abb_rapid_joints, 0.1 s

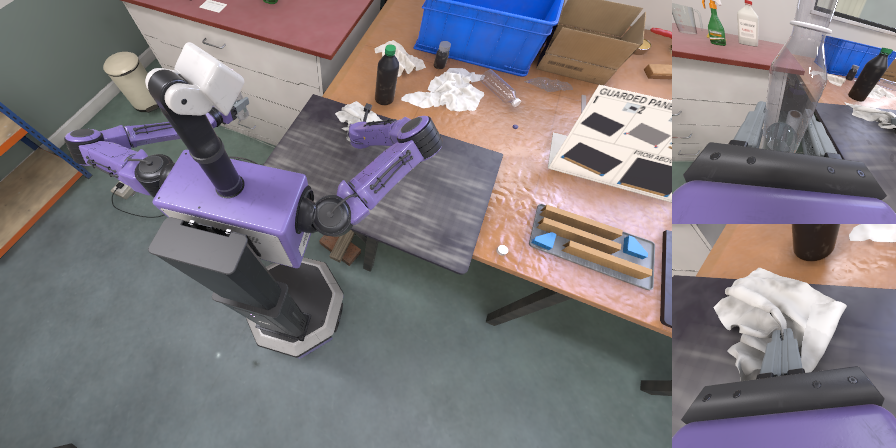R joints 114 38 35 105 14 38 98, 629 -198 855, 75 13 -65, 17 -99 0, 3. L joints 85 85 69 124 -49 30 115, 567 284 963, 94 -31 -14, -32 -95 0, 50. Torso joints 720. Base. Camera -270 -372 1823, 42 15 -90, 27 -96 -4
T_ROB_R: MoveAbsJ [113.8,37.9,35.0,104.9,14.2,37.5,97.9], vmax, fine, tool0;
T_ROB_R: g_MoveTo 3.2;
T_ROB_L: MoveAbsJ [85.5,85.0,68.7,123.7,-49.4,30.0,114.5], vmax, fine, tool0;
T_ROB_L: g_MoveTo 49.9;
Set_torso [719.7];
Set_base [0.0,0.0,0.0];

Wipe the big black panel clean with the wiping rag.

T_ROB_R: MoveAbsJ [118.9,50.1,28.1,107.5,13.7,33.5,94.9], vmax, fine, tool0;
T_ROB_R: g_MoveTo 0.0;
T_ROB_L: MoveAbsJ [85.5,84.9,68.7,123.7,-49.0,30.1,114.1], vmax, fine, tool0;
T_ROB_L: g_MoveTo 44.0;
